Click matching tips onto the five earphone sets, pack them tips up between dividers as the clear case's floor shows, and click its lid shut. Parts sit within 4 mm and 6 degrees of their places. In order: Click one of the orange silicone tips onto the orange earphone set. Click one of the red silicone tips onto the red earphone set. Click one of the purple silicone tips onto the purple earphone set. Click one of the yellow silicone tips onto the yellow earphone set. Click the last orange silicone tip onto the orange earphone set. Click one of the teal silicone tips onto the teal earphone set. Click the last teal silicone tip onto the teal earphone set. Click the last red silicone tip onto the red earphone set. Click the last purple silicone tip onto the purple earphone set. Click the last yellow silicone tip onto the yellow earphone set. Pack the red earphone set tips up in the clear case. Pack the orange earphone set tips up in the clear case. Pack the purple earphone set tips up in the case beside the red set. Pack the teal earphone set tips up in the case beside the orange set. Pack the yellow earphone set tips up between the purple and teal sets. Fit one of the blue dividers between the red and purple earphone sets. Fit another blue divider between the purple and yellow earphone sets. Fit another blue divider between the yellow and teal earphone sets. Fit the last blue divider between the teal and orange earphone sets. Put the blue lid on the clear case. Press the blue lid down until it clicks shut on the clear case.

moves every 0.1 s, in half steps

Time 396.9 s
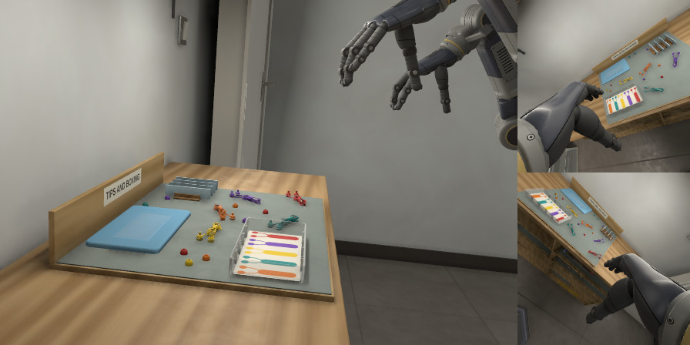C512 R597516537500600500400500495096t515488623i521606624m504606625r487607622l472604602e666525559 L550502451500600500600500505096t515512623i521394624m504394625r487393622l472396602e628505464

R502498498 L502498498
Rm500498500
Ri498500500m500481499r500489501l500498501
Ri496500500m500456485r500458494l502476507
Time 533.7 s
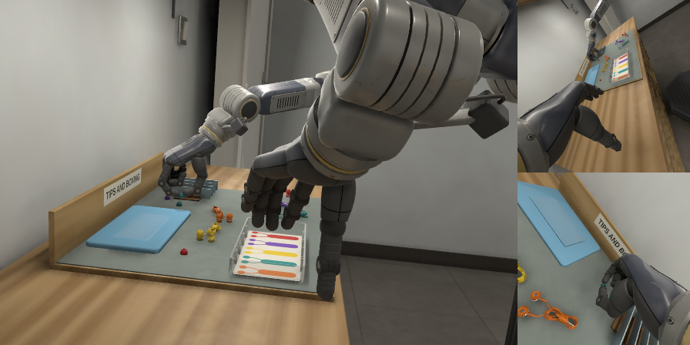C512 R468570499496600499406495466000t517534607i519556608m507544571r490541563l478540557e551509560 L515544363494598519529520407096t515512623i521394624m504394625r487393622l472396602e516469394

R622482505500482498500e574492557
R628494504500480498500e581498551
R626500505500480498500e584498545
R620502504500482498500e582496537
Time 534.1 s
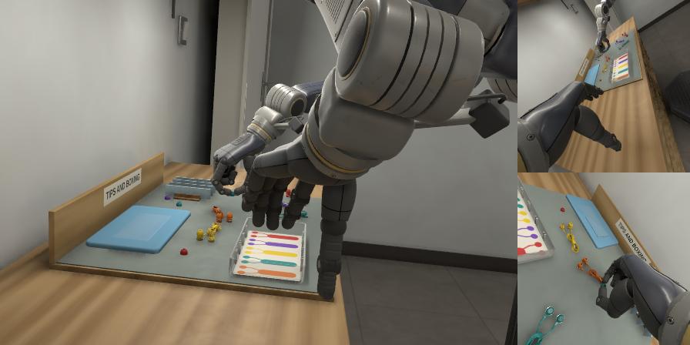C512 R495569501496600498412496453000t517534607i519556608m507544571r490541563l478540557e569508572 L515543363494598519529520407096t515512623i521394624m504394625r487393622l472396602e516469394

R605504503502484498500e572498527
R586506501500488498500e559498517
R560508501500492498500
R535508502500494498500
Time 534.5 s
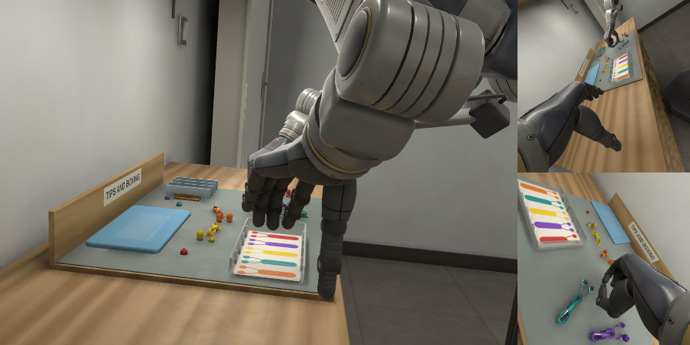C512 R511570501497600498416496446000t517534607i519556608m507544571r490541563l478540557e583508577 L515543363494598519529520407096t515512623i521394624m504394625r487393622l472396602e516469394

R516506500
R506502501
hold
hold
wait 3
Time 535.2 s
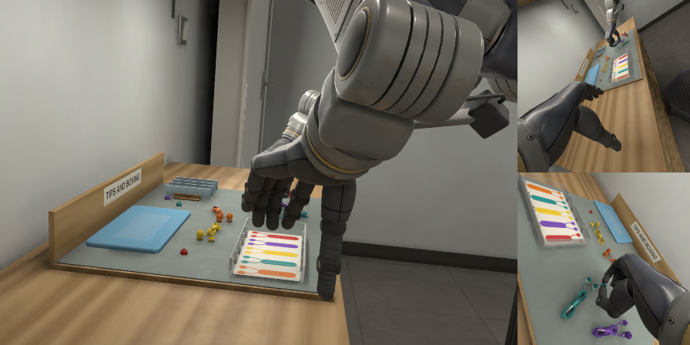C512 R512571502498600498416497446001t517534607i518556608m507544571r490541563l478540557e584508577 L515543363494598519529520407096t515512623i521394624m504394625r487393622l472396602e516469394

R503502495
R506504490
R508506490
R508508492
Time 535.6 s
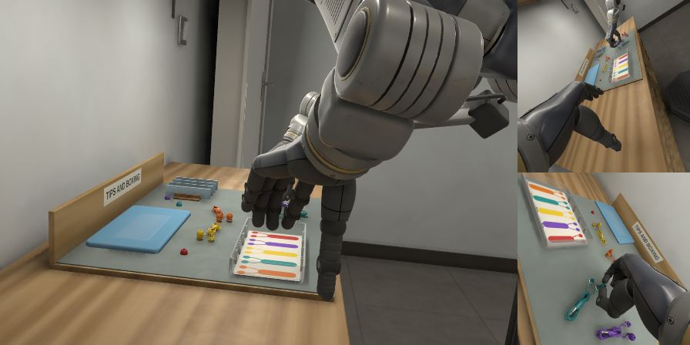C512 R513572500497600498416497446001t517534607i518556608m507544571r490541563l478540557e584509577 L515543363494598519529520407096t515512623i521394624m504394625r487393622l472396602e516469394

R505508495
R500506498
R498504500
R498504500
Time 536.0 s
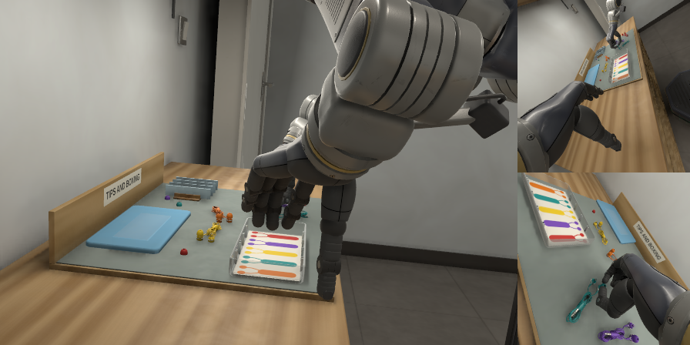C512 R513573499498600498416497446001t517534607i518556608m507544571r490541563l478540557e584511576 L515543363494598519529520407096t515512623i521394624m504394625r487393622l472396602e516469394

hold
R500502500
R500502500
R502502500
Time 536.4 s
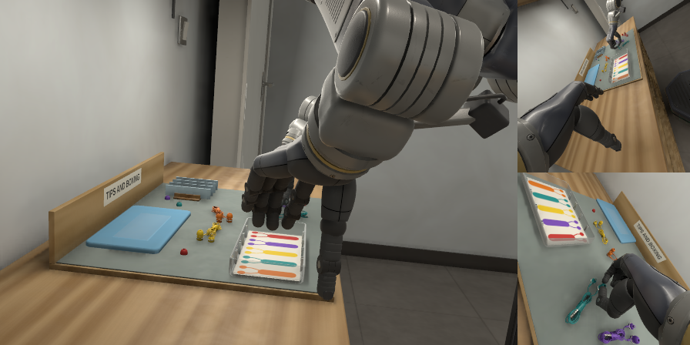C512 R512574500497600498416497446001t517534607i518556608m507544571r490541563l478540557e584511576 L515543363494598519529520407096t515512623i521394624m504394625r487393622l472396602e516469394

hold
hold
R502500500t501503498i501497498
R502502500t501506497i501495497m500500498r500500499l501500499
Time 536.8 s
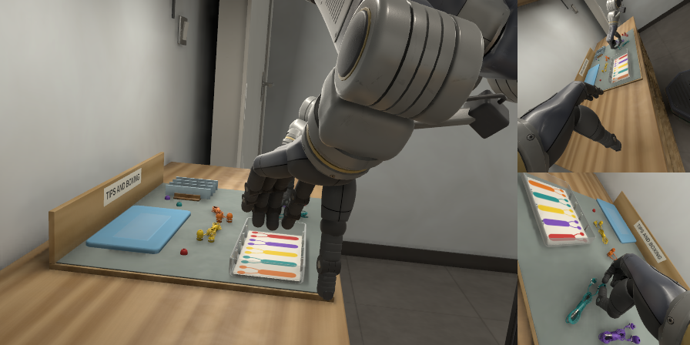C512 R513574499497600498416497446001t518534607i519556608m507544571r490541563l478540557e584512576 L515543363494598519529520407096t515512623i521394624m504394625r487393622l472396602e516469394

Rt501509495i502492495m500500497r500500497l501500498
R502504500m500500497
R502510500t501511494i502490494m500500497r500500497l500500498
R502514500t501510495i501491495m500500497r500501497l500501498
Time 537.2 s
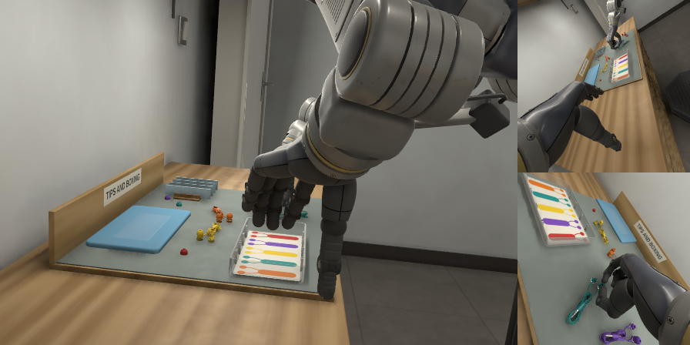C512 R512575499497600498416496446000t518534606i521556607m507544567r490541560l479540554e584512576 L515543363494598519529520407096t515512623i521394624m504394625r487393622l472396602e516469394

R504518501t501511495m500500497l500501498
R504520501t501513494i500489495m500500497r500501498l500501498
R502518502t502515492i501487494m500501498r500501498l500501498
Rt503517491i502486494
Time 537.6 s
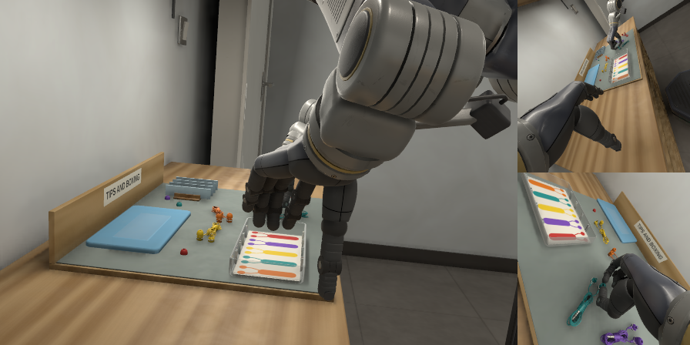C512 R512575499497600497416496446001t517534607i520556606m507544563r490542557l478542552e584513576 L515543363494598519529520407096t515512623i521394624m504394625r487393622l472396602e516469394

Rt503518489i502484492m500501499r500501499
Rt503519489
hold
R503518503
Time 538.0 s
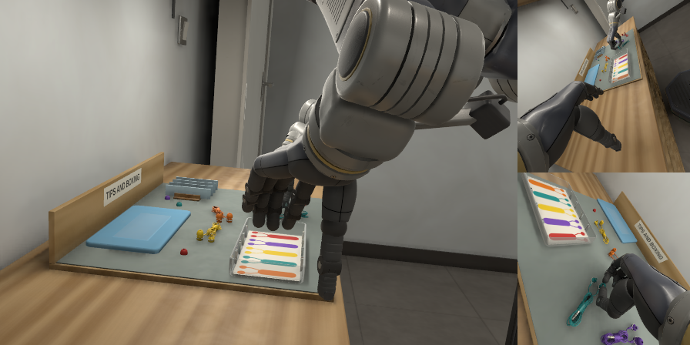C512 R512575499497600497416496445001t517534607i519556605m507545563r490543556l478542551e584513576 L515544363494598519529520407096t515512623i521394624m504394625r487393622l472396602e516469394

R503520503
R503520503
hold
hold
R505522503
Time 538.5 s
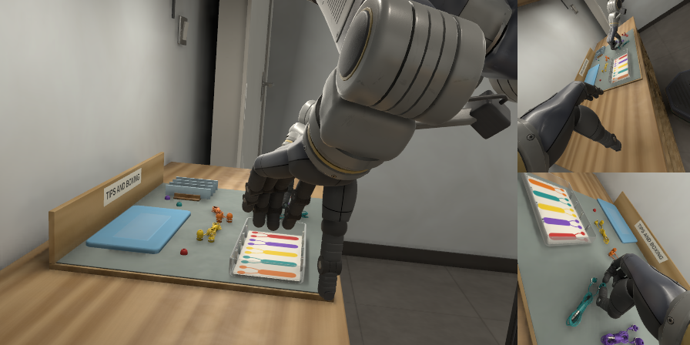C512 R512576499497600497416496445001t517534606i519556605m507545563r490543556l478542551e584513576 L515543363494598519529520407096t515512623i521394624m504394625r487393622l472396602e516469394

R505524503
hold
hold
R505528505
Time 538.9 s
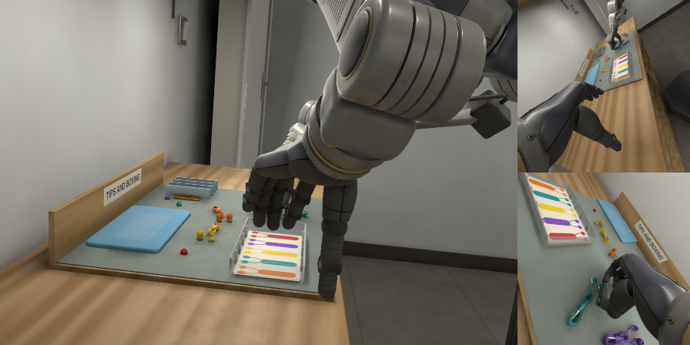C512 R512576499496600497416495445001t517534606i519556604m507545563r490543556l478542551e584513576 L515543363494598519529520407096t515512623i521394624m504394625r487393622l472396602e516469394

R505530505
R502522502
Ri502488493
hold
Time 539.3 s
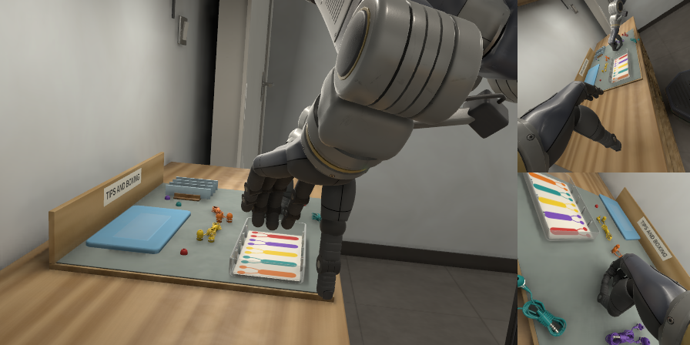C512 R513579499497600498416496446000t517540604i520551605m507545563r490543556l478542551e584515575 L515543363494598519529520407096t515512623i521394624m504394625r487393622l472396602e516469394

Rt503514493
R502502500502500500500
R502486500t502509495i501493496m500500502r500500502l501499501
R502470500t501499500i499504500m500499506r500498506l501499503e491474506
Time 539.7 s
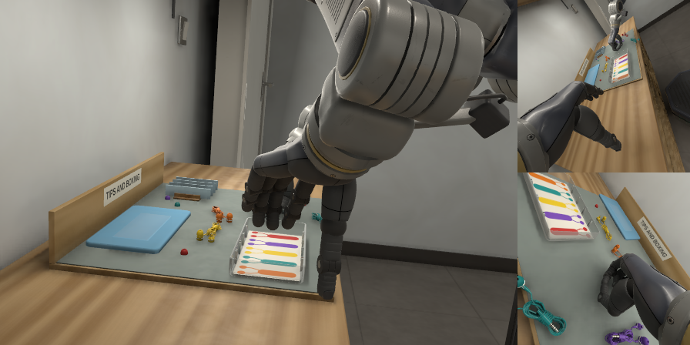C512 R513578499498600498416497446000t517541604i520551606m507545563r490543557l478542551e584514575 L515543363494598519529520407096t515512623i521394624m504394625r487393622l472396602e516469394

R502470500t500491503i498511502m500497509r500498505l501498507
R502482500t500490502i498512502m500499508r500498507
R502484500m500499504l500499504
R502480500m500500502r500499503l500499502
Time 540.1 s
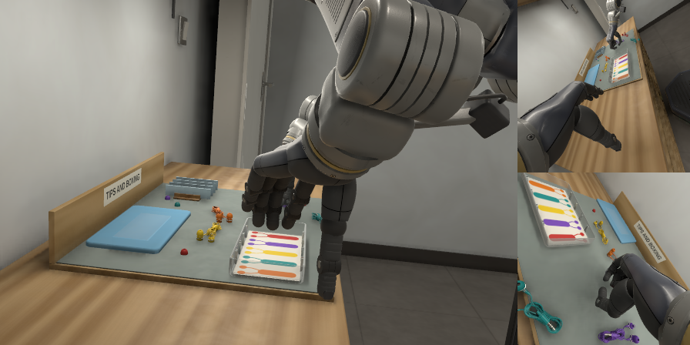C512 R513573499497600498416497446006t517532606i518562607m507543572r490540564l479540558e583511576 L515543363494598519529520407096t515512623i521394624m504394625r487393622l472396602e516469394

R502486500m499501502r500500502
Rl500500501
Rm500501501
hold
R500498502
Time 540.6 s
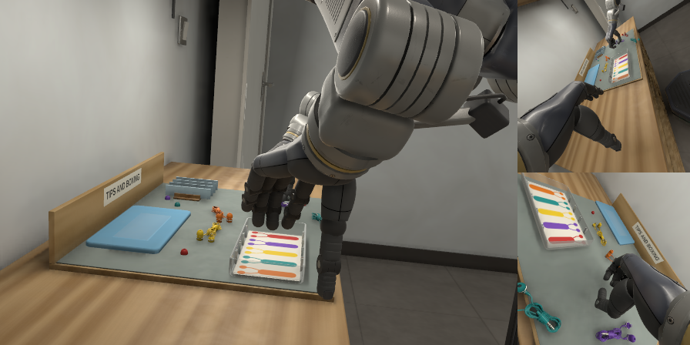C512 R513571499498600498416497446008t517531606i518563607m506543574r490540566l479539559e583509576 L515543363494598519529520407096t515512623i521394624m504394625r487393622l472396602e516469394

R496494509
R492490518
R491492523
R492496520
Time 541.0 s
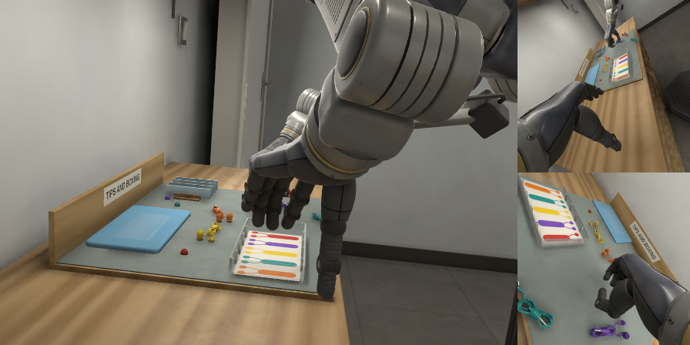C512 R511570503498600498416497446008t517531606i518563607m506544574r490540566l479539559e584507577 L515543363494598519529520407096t515512623i521394624m504394625r487393622l472396602e516469394

R496498511
hold
R500500500
hold
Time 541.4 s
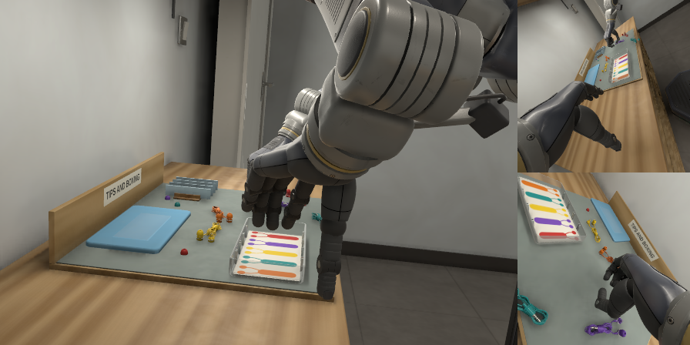C512 R510570504498600498416497446008t517531606i518563607m506544574r490540566l479539559e584506577 L515543363494598519529520407096t515512623i521394624m504394625r487393622l472396602e516469394

hold
hold
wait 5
R498494511
R495490522
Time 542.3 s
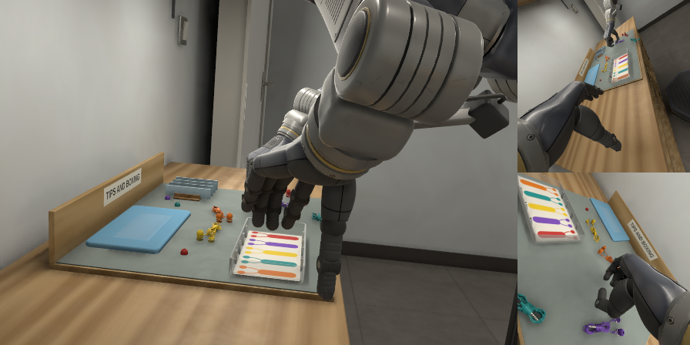C512 R510569506498600499416497446008t517531606i518563607m506544574r490540566l479539559e585505578 L515543363494598519529520407096t515512623i521394624m504394625r487393622l472396602e516469394

R491492525
R492494520
R496498511
hold
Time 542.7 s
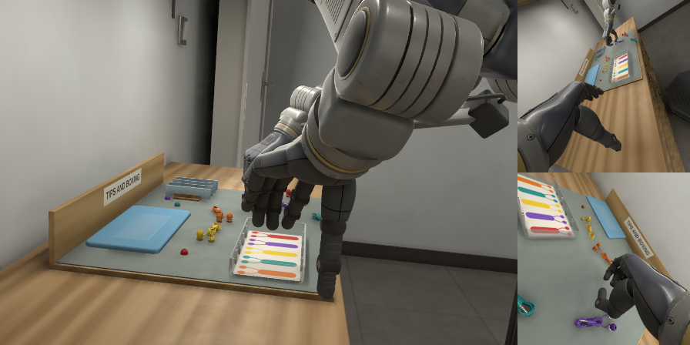C512 R508569509498600498416497446008t517531606i518563607m506544574r490540566l479539559e586503578 L515543363494598519529520407096t515512623i521394624m504394625r487393622l472396602e516469394

R502500500
hold
R502498500
hold
R502496500
R502482500
R503466503e501472504
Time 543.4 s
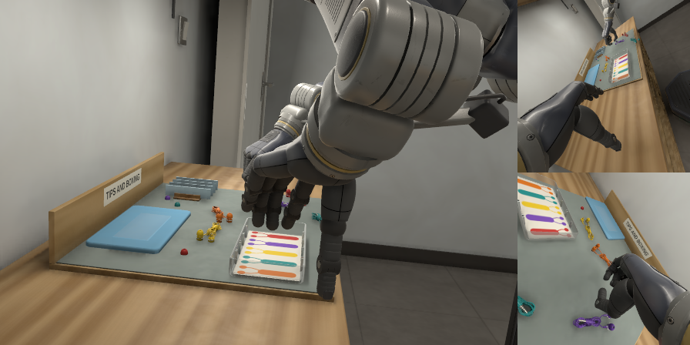C512 R508566509498600498416497446008t517531606i518563607m506544574r490540566l479539559e586502578 L515543363494598519529520407096t515512623i521394624m504394625r487393622l472396602e516469394

R500460518
R497462531
R499472531
R499484525
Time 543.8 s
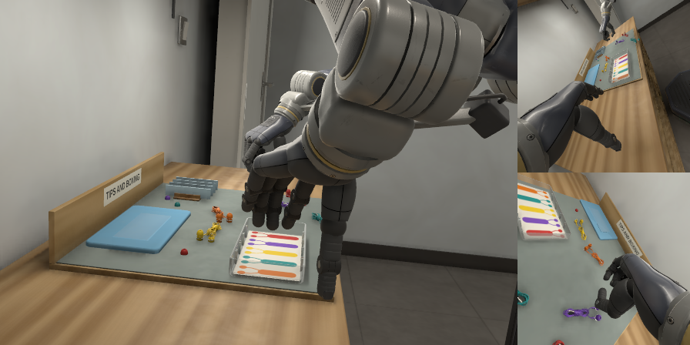C512 R508559515498600498416497446008t517531606i518563607m506544574r490540566l479539559e590496579 L515543363494598519529520407096t515512623i521394624m504394625r487393622l472396602e516469394

R501492512
hold
hold
hold
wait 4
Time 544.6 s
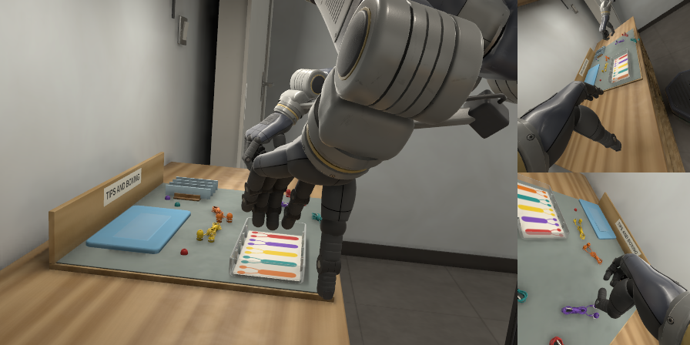C512 R507558516498600498416497446008t517531606i518563607m506544574r490540566l479539559e591496579 L515543363494598519529520407096t515512623i521394624m504394625r487393622l472396602e516469394

R503498497500490500500t500492501i499507500
R509498494500478502500
R515502493502460502500
R518508490502446500500t500498499
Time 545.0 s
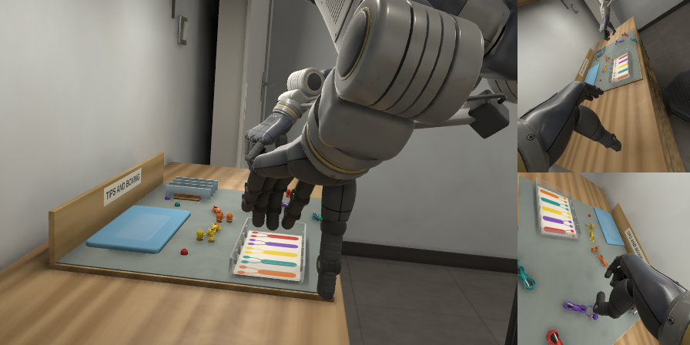C512 R509559515498600499431498428019t517523607i517570608m506544574r490540566l479539559e591498579 L515543363494598519529520407096t515512623i521394624m504394625r487393622l472396602e516469394

R522510487502440500500e480530494
R522510487502438502500e476528493
R521508485502436502500e467526491
R523510485502436500500e461520490
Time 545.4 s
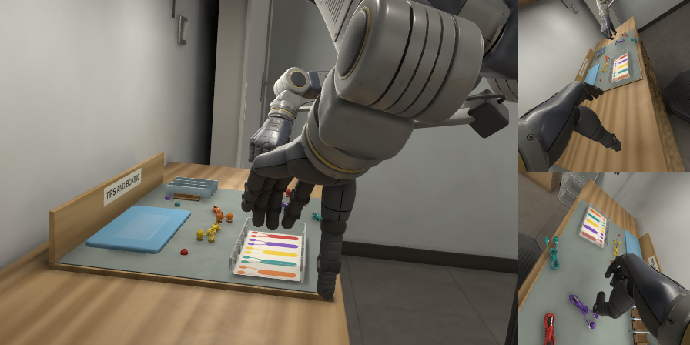C512 R514561512498600499471498404019t517523606i517570608m506544574r490540566l479539559e586505578 L515543363494598519529520407096t515512623i521394624m504394625r487393622l472396602e516469394

R522510487502436500500e454516488
R522510487502436500500e452512486
R522510487500436500500e449506485
R522510487500436502500e449502483
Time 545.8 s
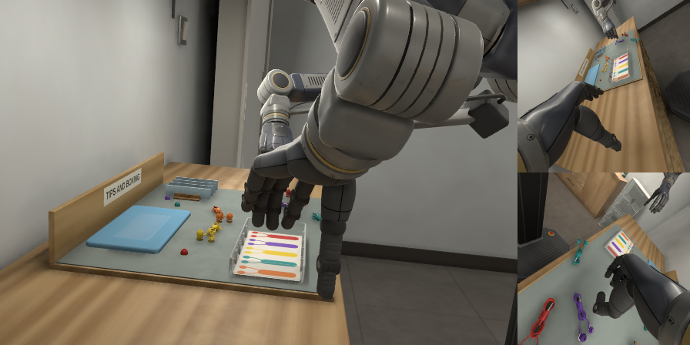C512 R518564509499600499520499402019t517523606i517570608m506544574r490540566l479539559e576507575 L515543363494598519529520407096t515512623i521394624m504394625r487393622l472396602e516469394

R522510487502438502500e449502481
R524510486502438500500e446500477
R524510486502436500500e445498475
R522510487502436500500e445494473
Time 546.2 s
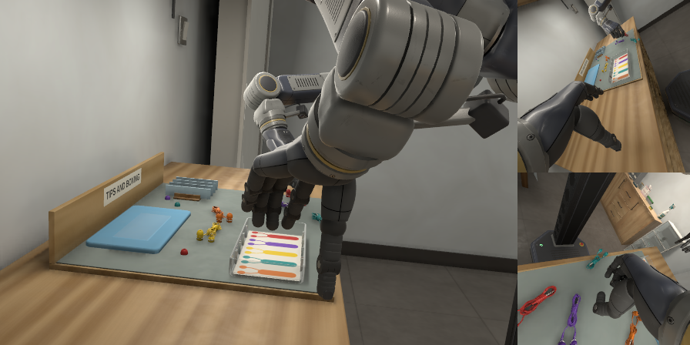C512 R523566506499600499563500423019t517523606i517570608m506544574r490540566l479539559e566507571 L515544363494598519529520407096t515512623i521394624m504394625r487393622l472396602e516469394

R522510487502438500500e446494471
R522510487502438500500e450496470
R522510487500438500500e452496468
R523510485500438500500e456494469
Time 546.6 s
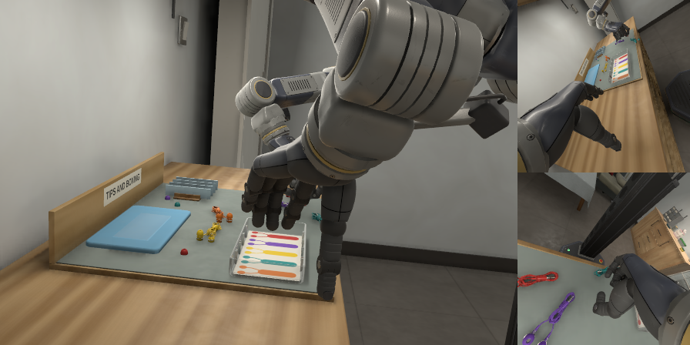C512 R528568503500600499592500461019t517523606i517570608m506544574r490540566l479539559e555506564 L515543363494598519529520407096t515512623i521394624m504394625r487393622l472396602e516469394

R531512481502438500500
R538514477502440500500
R543516474500450500500
R543516474500460500500e476504477
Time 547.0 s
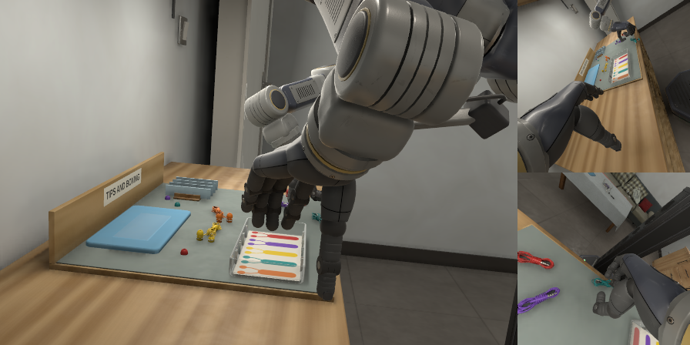C512 R536572498500600500600500502019t517523606i517570608m506544574r490540566l479539559e547507558 L515544363494598519529520407096t515512623i521394624m504394625r487393622l472396602e516469394

R534512480500472500500e482500482
R522506487500482500500
R513502493500492500500
hold
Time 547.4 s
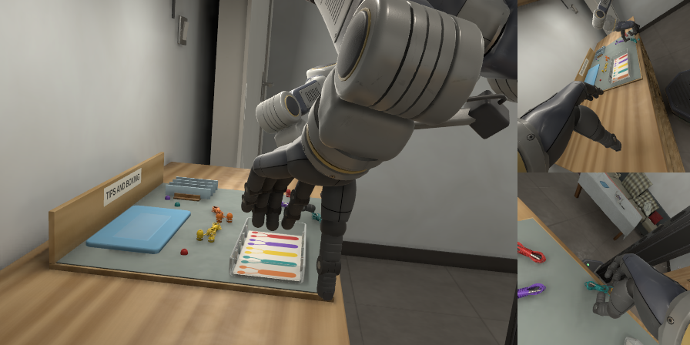C512 R540573496500600500599500514019t517523606i517570608m506544574r490540566l479539559e544507555 L515544363494598519529520407096t515512623i521394624m504394625r487393622l472396602e516469394

hold
hold
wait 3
R500508502t500505500i500495500
R498516502
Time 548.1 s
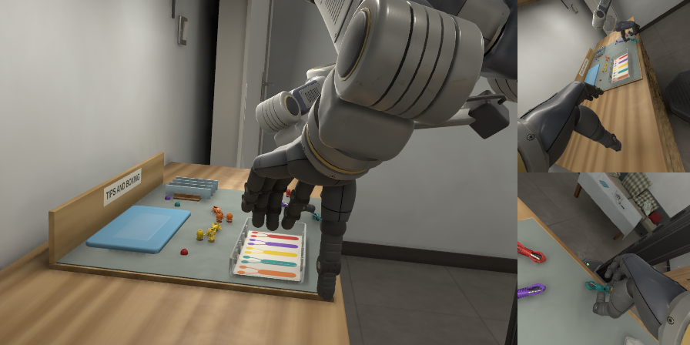C512 R540574496500600500599500513017t517524606i517569608m506544574r490540566l479539559e544507555 L515543363494598519529520407096t515512623i521394624m504394625r487393622l472396602e516469394

R498520502i500495500
R500518500i500495500
R502510500t500501500i500495500
R502504502t500502500i500495500
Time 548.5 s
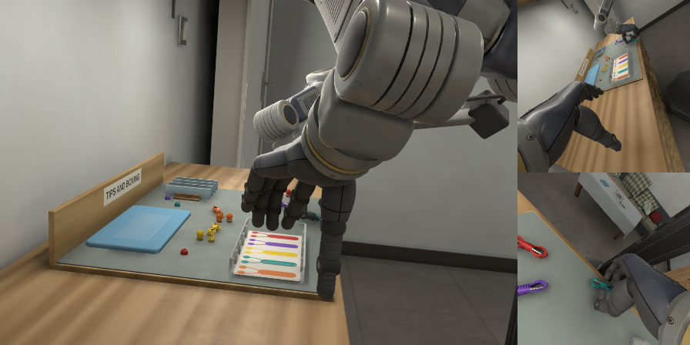C512 R539577496500600500599500513010t517528606i518563608m507544574r490540566l479539559e544509554 L515544363494598519529520407096t515512623i521394624m504394625r487393622l472396602e516469394

Rt500503500i500495500
Rt500504500i500495500
Rt500504500i500495500
Rt500504500i500495500
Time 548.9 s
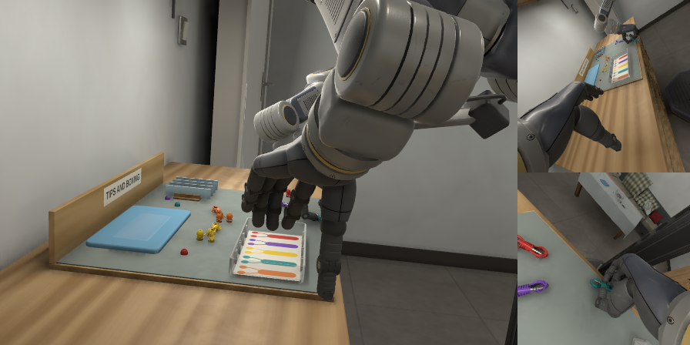C512 R539578496500600500599500513003t517532606i518557608m507544574r490540566l479539559e545510554 L515543363494598519529520407096t515512623i521394624m504394625r487393622l472396602e516469394

Rt501500500i500499499
Rt501502498i501496497m500500499r500500498l500500499
Rt501505496i502494495m500500497r500500497l501500497
Rt500507497i501493496
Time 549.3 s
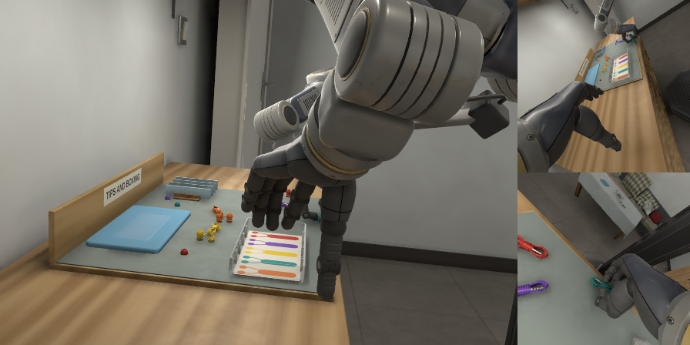C512 R539578496500600500599500513001t518533605i519556608m507544573r490540565l479539558e545510554 L515544363494598519529520407096t515512623i521394624m504394625r487393622l472396602e516469394

R502494500i501492496m500500497r500500497l501501497
R502488500t499506497m500500497r500500497l501500498
R502482502m500500497r500500497l500500498
R502478502t500506497m500500497r500500497l500500498
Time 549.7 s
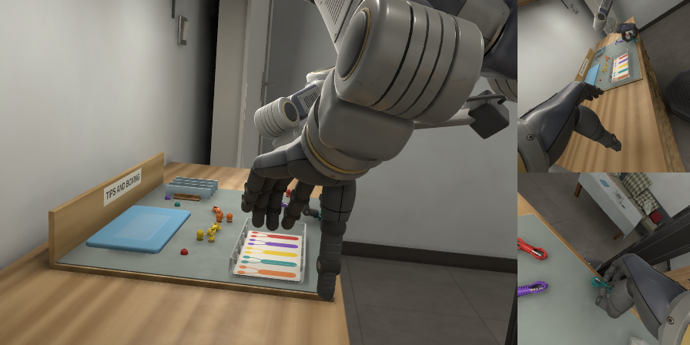C512 R539575496500600500599500513001t518534606i518557608m507544569r490540561l479540555e545509554 L515544363494598519529520407096t515512623i521394624m504394625r487393622l472396602e516469394

hold
R502494500i502491495m500500497r500501497l500501498
hold
Rm500500497l500501498
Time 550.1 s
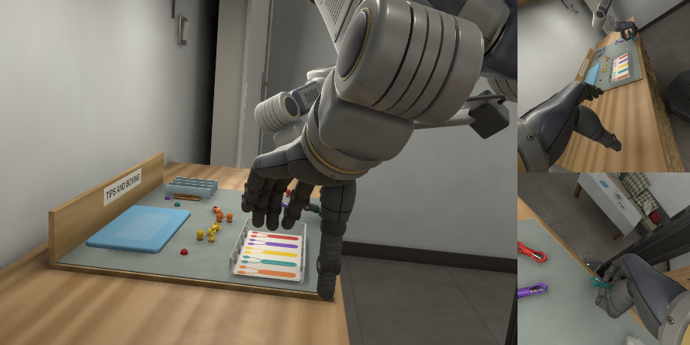C512 R539573496500600500599500513001t518534606i519556608m507544566r490540558l479541553e545508555 L515543363494598519529520407096t515512623i521394624m504394625r487393622l472396602e516469394

R500498500m500501497r499501498
R489488505500508500500e498488502
R477478507500520500500
R467476509500538500500r500502499l500501499
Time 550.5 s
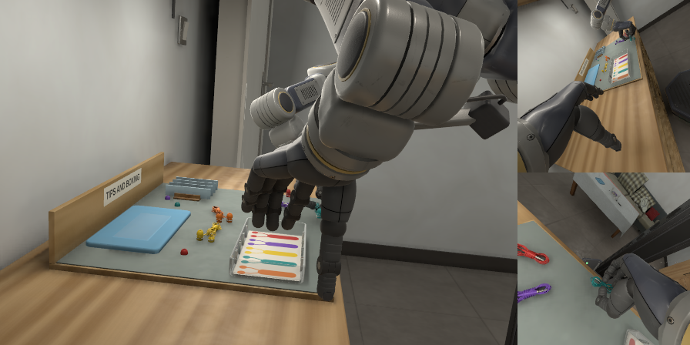C512 R536571497500600500600500506001t518534606i519556608m507545563r490541556l478541551e545506556 L515544363494598519529520407096t515512623i521394624m504394625r487393622l472396602e516469394

R461482511500554500500
R467492509500562500500e528502526
R477498507500564500500e536504531
R483498506500564500500e540510530
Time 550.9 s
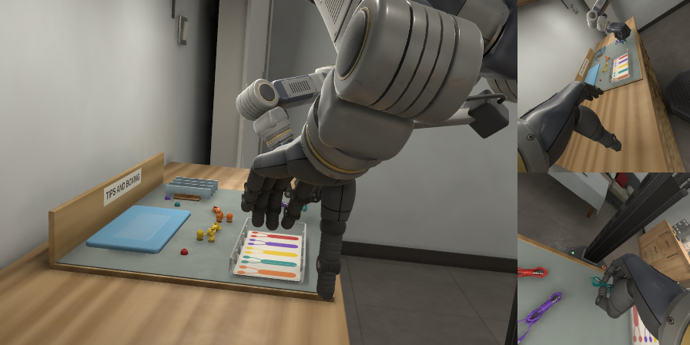C512 R529569498500600500593500462001t518534606i519556608m507545563r490543556l478542551e551507561 L515543363494598519529520407096t515512623i521394624m504394625r487393622l472396602e516469394

R485498505498564500500e544510531
R482498504498564502500
R482500504500564502500
R483502506500562500500e544512523
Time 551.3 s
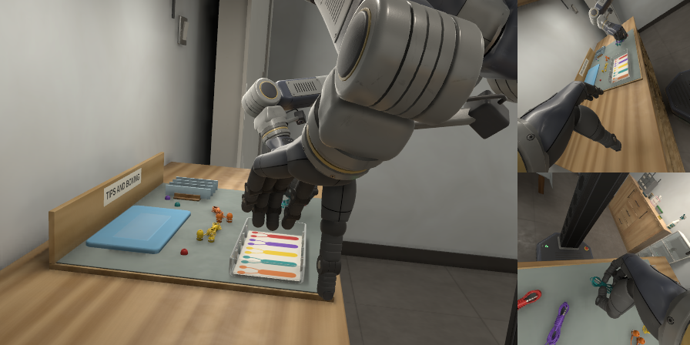C512 R525569499500600500563500423001t518534606i519556608m507545563r490543556l478542551e561509568 L515543363494598519529520407096t515512623i521394624m504394625r487393622l472396602e516469394

R479506507500560500500e539506520
R469522509500552500500
R461538511500542500500
R469538509500528500500
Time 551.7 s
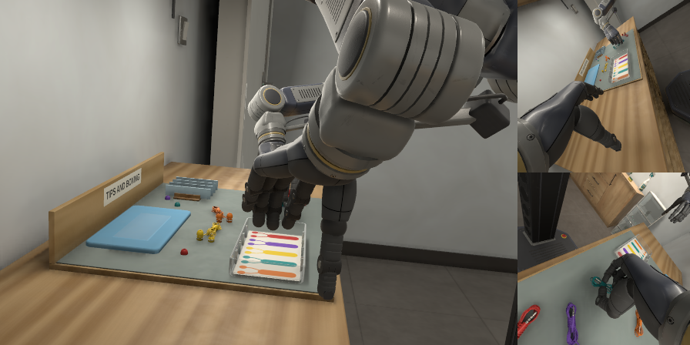C512 R518574501501600500528500404001t518534606i519556608m507545563r490543556l478542551e567513570 L515543363494598519529520407096t515512623i521394624m504394625r487393622l472396602e516469394

R484526504498514500500
R496514501
R500504500500500502500
hold
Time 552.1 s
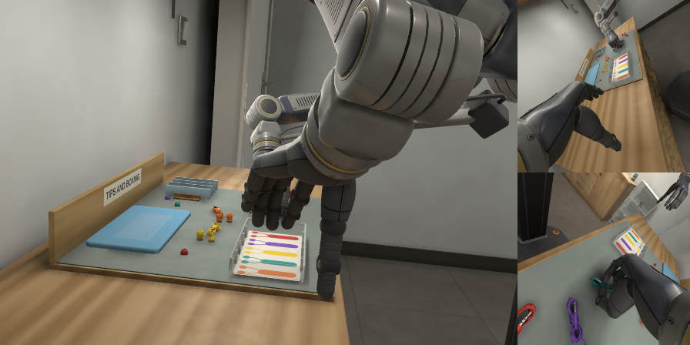C512 R516578502500600499522499402001t518534606i519556608m507545563r490543556l478542551e568515570 L515543363494598519529520407096t515512623i521394624m504394625r487393622l472396602e516469394

hold
Rt500505498i501493496
Rt500502499i500498499
Rt500499500i500501500
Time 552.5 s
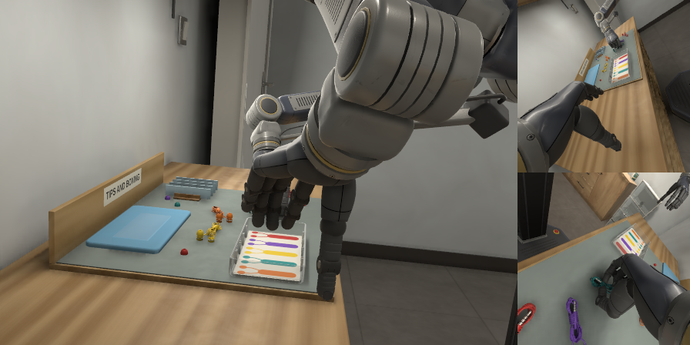C512 R516578502500600500522500403002t518534606i519556608m507545563r490543556l478542551e568515570 L515543363494598519529520407096t515512623i521394624m504394625r487393622l472396602e516469394

Rt500497500i500502500
Rt500496500i500503500
Rt500495500i500504500
Rt500496500i499507499m500499505r500498504l500498503
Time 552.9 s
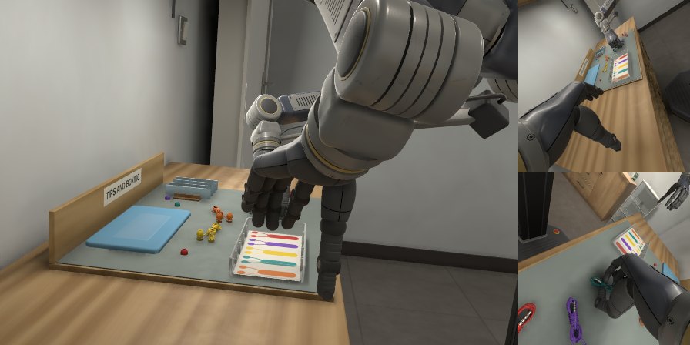C512 R516578502500600500522500403007t518530606i519560608m507545563r490543556l478542551e568515570 L515543363494598519529520407096t515512623i521394624m504394625r487393622l472396602e516469394

Rt500498500m500498507r500499504l500499503
Rm500499509r500498507l501498506
Rt499501500l501499503
Rm500501504r500500504l500500502
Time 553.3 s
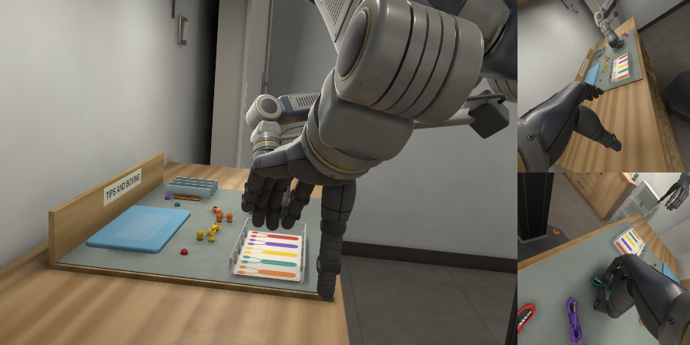C512 R516578502500600500522500403011t518528606i518565607m507543572r490540562l479540556e568515570 L515543363494598519529520407096t515512623i521394624m504394625r487393622l472396602e516469394

Rr500500502l500500502
Rr500500502
Rr500500502
R502498500r500500502l500500501
R502492500l500500501
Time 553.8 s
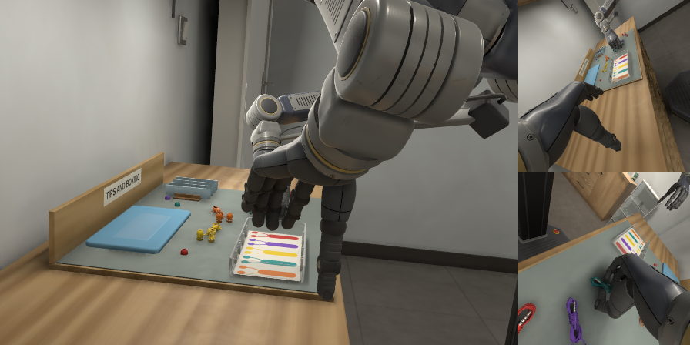C512 R516577502500600500522500403011t517529606i518565607m507544574r490541566l478540558e568515570 L515543363494598519529520407096t515512623i521394624m504394625r487393622l472396602e516469394

R502484500
R502476500e497486503
R502474500l501499501e495480503
R502482502
